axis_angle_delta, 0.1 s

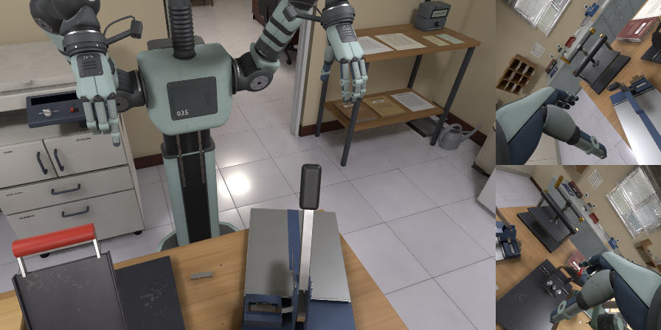R 525 -208 488, 0 0 -100, 100 0 0, 68, tips 13 -10 103, 14 89 104, 4 52 92, -11 53 96. L 516 223 487, 0 0 -100, -100 0 0, 81, tips 13 10 103, 18 -89 104, 3 -89 105, -11 -90 102. Camera 1079 -165 812, -73 26 -63, 33 94 1

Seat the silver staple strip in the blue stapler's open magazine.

right position: 0.0 0.1 0.0; rotation: -0.19 -0.97 0.12 0.1; gripper: 6.1; thumb: 0.0 0.0 0.0; index: -0.2 0.0 0.0; middle: 0.1 -1.6 -2.6; ring: 0.2 -1.9 -3.6
left position: 0.0 0.0 0.0; rotation: -0.04 -0.97 -0.26 0.1
